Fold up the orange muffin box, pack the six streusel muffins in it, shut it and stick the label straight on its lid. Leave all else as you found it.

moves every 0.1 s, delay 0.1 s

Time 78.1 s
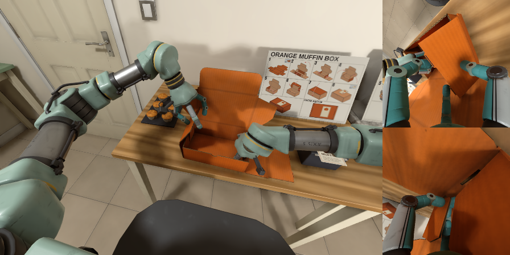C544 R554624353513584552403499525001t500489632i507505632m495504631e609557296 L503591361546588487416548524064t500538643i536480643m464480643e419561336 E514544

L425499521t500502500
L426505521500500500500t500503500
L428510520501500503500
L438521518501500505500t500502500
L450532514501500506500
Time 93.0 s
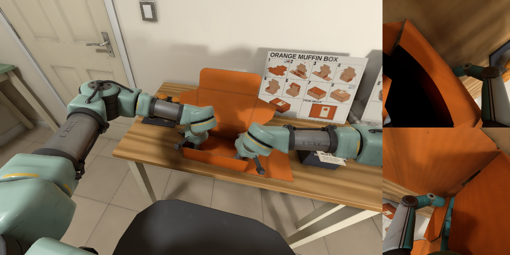C544 R554624353512585552403498526002t500488632i507505632m495505632e609557296 L502626367490589544406476526008t500521632i499499629m489495629e440557341 E514544

R499497500t500496500i503502500m497502500 Lt500492497i497503498m503501499
Rt500492500i508504500m491505500 Lm503501499
Rt500485501i518509500m484509501
R498498499i519510500m485507501 Lt500493497i498503498m503501499
R497491495t500493501i519509500
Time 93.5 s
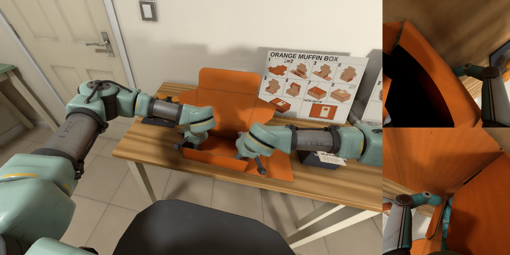C544 R554623353512584553403498526026t500476633i516511631m483511632e609557296 L502626367490589544406477526008t500521633i499499629m488494630e439557341 E514544

R496479490499500500500i514507501
R495463483497500502500i510504501 Li498502499m503500499
R495449479494499504500i501500502
R497445478489499506500t500500499i494497501e513464489
R498449480486499508500i492496501e512466488
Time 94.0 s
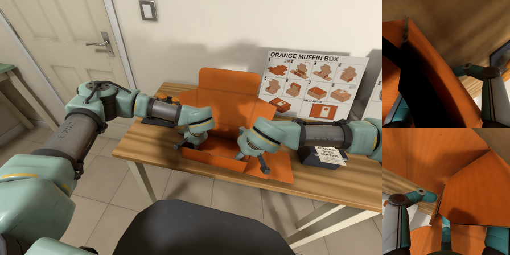C544 R553615348511585551403497525046t500472633i533518632m476514633e611551295 L502626367492589545406478527009t500522633i498499629m488494630e438558341 E514544

R499464486488499507500
R498479493
hold
hold
hold
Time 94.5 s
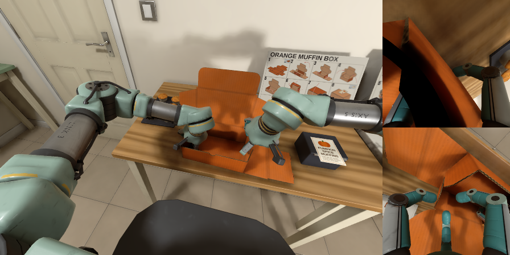C544 R553601343503592540403493525040t500472632i525514633m476514633e614542291 L502626367492589545406478527009t500522633i498499629m488493630e438558341 E514544

hold
R499500500
hold
R493499497499499504500
R483497492497498511500
R471494485494497520500
R460493479492495528500
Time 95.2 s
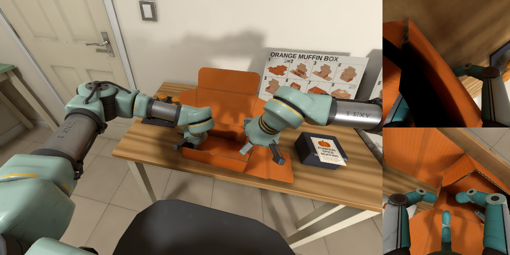C544 R551601342500592539404489524040t500472632i525514633m476514633e615543291 L502626367492589545406478527009t500522633i498499629m488493630e438558341 E514544

R453492475490494534500
R449492473490494537500
R449495474490494536500
R450501477490495534500
R456511483492495527500
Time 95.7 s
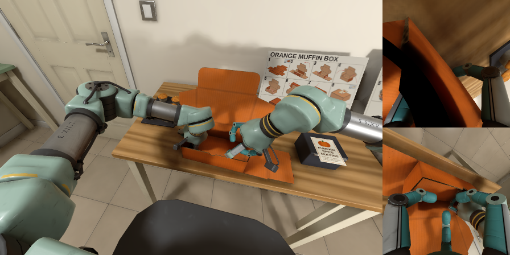C544 R531598331455586525416450521040t500472632i525514633m476514633e619562287 L502626367492589545406478527009t500522633i498499629m488493630e438558341 E514544

R466520491495497517500
R477524498 L496512501
R485523501 L496510501
R491518504e495511501 L496508501
R496511508e496505502 L496506501
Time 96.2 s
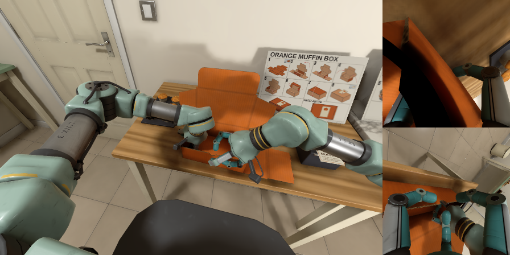C544 R520605328439577519426436522040t500472632i525514633m476514633e616574286 L502626367492589545406478527009t500522633i498499629m488493630e438558341 E514544

R500505510e498500502 L496505501
R501502510500500500500e499498502
R501500509e500499501
R501499508
R501499507
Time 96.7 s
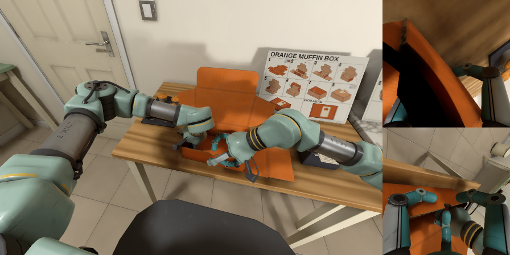C544 R520608331439577519427436522040t500472632i525514633m476514633e616574286 L501626367492589546406478526009t500522633i498499629m488493630e438557340 E514544

R501499506
R501499505
Rt500501501
hold
hold
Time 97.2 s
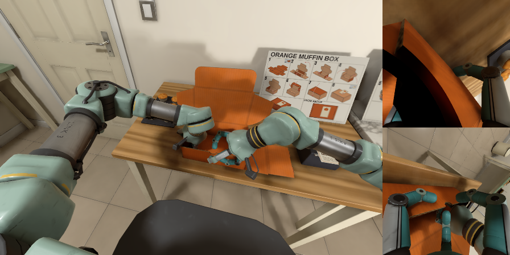C544 R520608333439577519427436523040t500472632i525514633m476514633e616574286 L501626367491589546406478526010t500522633i498500629m488493630e438557340 E514544

R499496498
R499491494
R502483492500499499500
R508476493499499497500t500500499
R520475500498499493500t500499499
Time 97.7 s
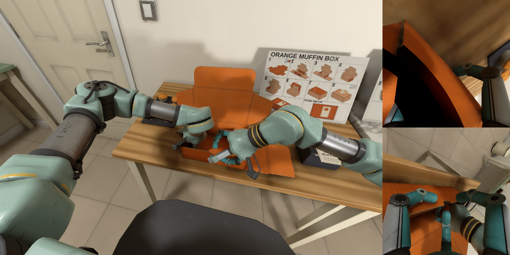C544 R521605331439577519426436522039t500473633i525514633m476514633e616573286 L501626367492589546406478526010t500522633i498500629m488493630e438557340 E514544

R532479509497499489500
R540487515496500487500
R543494520496500487500
R539499519496500488500
R533501517497500490500t500498501
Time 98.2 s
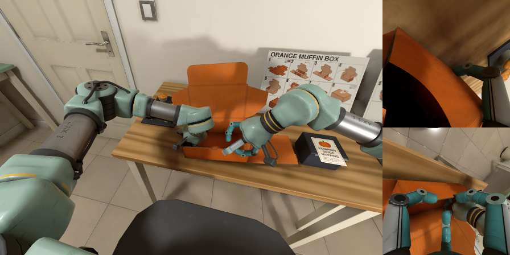C544 R533599334450585515418448525039t500474631i525514633m476514633e619562286 L501626367491589546406478525012t500523633i496501627m488492631e438557340 E514544

R522501512
Rt500497502
hold
hold
hold
R501503500t500497501
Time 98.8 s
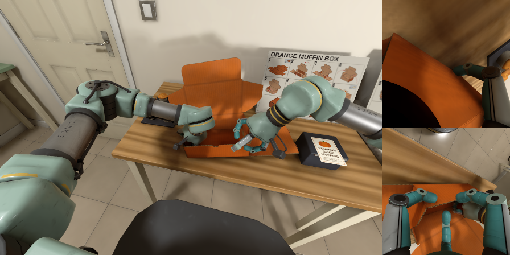C544 R540599337456589513415454526039t500473633i525514633m476514633e620557286 L501626367490589545406477524013t500523634i495502626m488492631e439557340 E514544

R500506498
R499508495
R497508492
R495507487
R494504483
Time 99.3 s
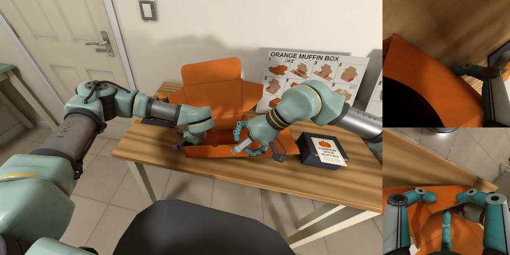C544 R540602335456589513415454526041t500470633i525514633m476514633e620559285 L501626367492589545406478526012t500522633i495501626m488492631e438557340 E514544

R494499480t500501500
R494494480t500502499
R495494485
hold
hold
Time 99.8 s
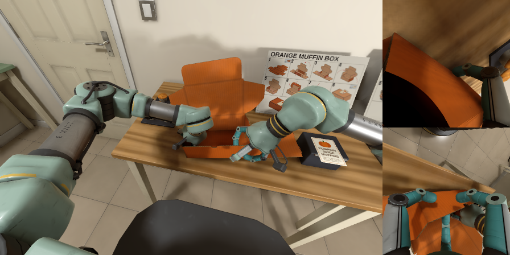C544 R538601329456589514415454526042t500472633i525514633m473514634e621559283 L502626367494589546406479528012t500521633i495500626m488491631e437558340 E514544

hold
Rm504500498
Rm505500498
hold
R498496501m506499498
R498492503m506499497
R496483504
